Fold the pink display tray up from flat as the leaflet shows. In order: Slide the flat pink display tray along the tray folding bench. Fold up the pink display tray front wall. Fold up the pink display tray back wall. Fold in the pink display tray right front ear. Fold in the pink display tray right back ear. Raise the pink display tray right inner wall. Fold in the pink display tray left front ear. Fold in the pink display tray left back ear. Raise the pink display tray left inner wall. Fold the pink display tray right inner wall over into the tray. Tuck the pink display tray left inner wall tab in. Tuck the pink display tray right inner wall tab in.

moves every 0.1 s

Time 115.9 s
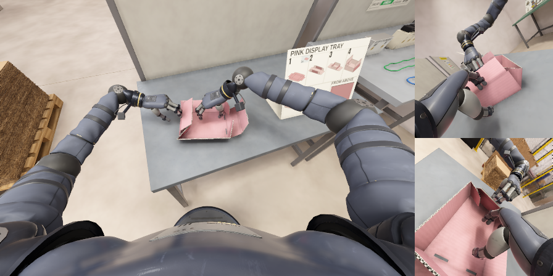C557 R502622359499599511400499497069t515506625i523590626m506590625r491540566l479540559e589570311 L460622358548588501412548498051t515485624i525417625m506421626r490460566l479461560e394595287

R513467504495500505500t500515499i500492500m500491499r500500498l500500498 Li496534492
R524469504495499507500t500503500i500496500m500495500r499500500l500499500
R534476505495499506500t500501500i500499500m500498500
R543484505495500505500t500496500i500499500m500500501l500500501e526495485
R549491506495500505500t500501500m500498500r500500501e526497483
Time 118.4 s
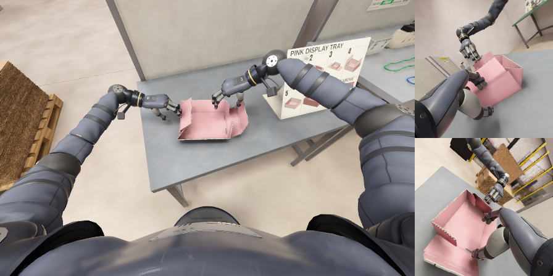C557 R516607359487599509401488496075t515502625i523591626m506592625r490540566l478539559e602566303 L460622358548588501413548498050t515485624i525418625m506421626r490460566l479461560e394595287

R454516501505501494500m500502500
R461523501504501493500 Li496532493
R478536501502501492500
R494545502501501492500
R500543502500501495500
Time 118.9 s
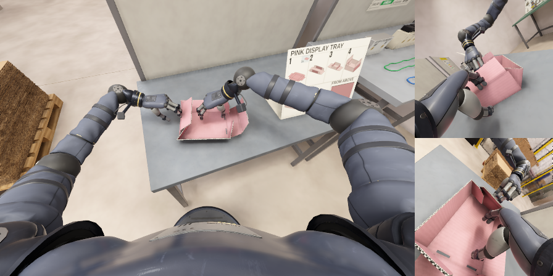C557 R504624359501599514400502497079t515500625i523594626m506593625r490540566l478539559e591569310 L460622358548587501413548498051t515485624i524418625m506421626r490460566l479461560e394595287

R500536502500501497500e495511499
R499530503500500499500e496509499
R500525502
R502523499
R504525498 L496516503t500502500i497530494m500499500
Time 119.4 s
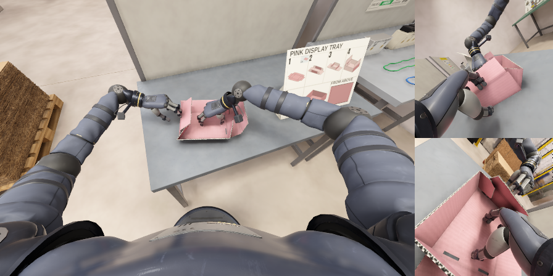C557 R504634359499599516400500498079t515500625i521594625m506593625r490540566l478539559e589574310 L459622359548588501412548498050t515485624i523419625m506421626r490460566l479461560e394595288

R503525499i502500500 L497508504500499505500
Rt501499500 L496502504500499503500t500503500i498526495m500497500
Rt501505501i503497501m500498500r500500499 L494499505499500501500i498521495m500494500
Rt501511501i502495501m500495500r500500497l501500497 L493496504499500499500t500504500i500501500m500490501
Rt500513501m500495500 L495491504500500497500i502477504m500492500
